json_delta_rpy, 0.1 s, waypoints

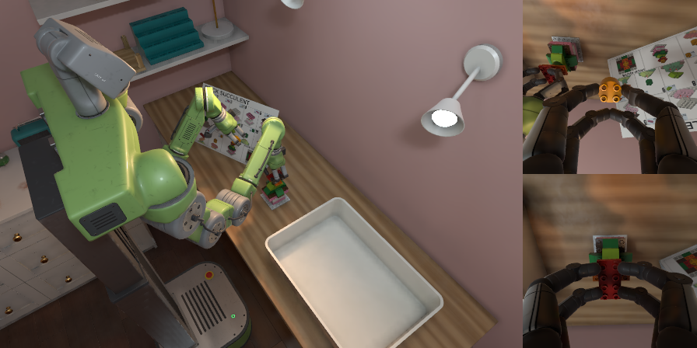R 511 37 160, -1 1 -100, 2 100 1, 20, tips 18 -18 130, 18 17 130, -18 18 131, -18 -18 131. L 458 201 281, 42 0 -91, 0 100 -1, 25, tips 18 20 146, 18 -20 146, -18 -5 141, -18 5 141. Base. Camera 39 -670 1195, 33 55 -77, 83 -55 -4

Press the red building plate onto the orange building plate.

{"right": {"position": {"x": 0.2, "y": 1.8, "z": -6.8}, "rotation": {"roll": -0.3, "pitch": -0.1, "yaw": -0.6}, "grip": 0.13, "thumb": {"thumb_x": 0.0, "thumb_y": 1.2, "thumb_z": -0.9}, "index": {"index_x": 0.0, "index_y": -2.0, "index_z": -0.8}, "middle": {"middle_x": 0.0, "middle_y": -4.0, "middle_z": -2.0}, "ring": {"ring_x": 0.0, "ring_y": 4.5, "ring_z": -2.0}}, "left": {"position": {"x": 0.0, "y": -0.5, "z": 0.1}, "grip": 0.09, "thumb": {"thumb_x": 0.1, "thumb_y": -27.4, "thumb_z": -12.9}, "index": {"index_x": 1.0, "index_y": 39.9, "index_z": -23.0}, "middle": {"middle_x": 0.0, "middle_y": 21.4, "middle_z": -13.1}, "ring": {"ring_x": 0.0, "ring_y": -21.6, "ring_z": -13.1}}, "base": {"forward": -0.1, "left": 0.6, "turn_left": 0.0}}
